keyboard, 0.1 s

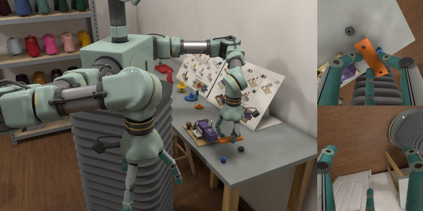R -48 442 493, 0 100 0, 36 0 93, 142, tips 0 -82 147, 71 41 147, -71 41 147. L 275 622 967, 0 100 0, 24 0 -97, 37, tips 0 28 147, 22 -14 146, -22 -13 147. Base. Camera 732, -1 44 90, 100 3 0

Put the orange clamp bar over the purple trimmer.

R> d1 f1 s1 L> d1 s1 x15 B -3 2 0.0
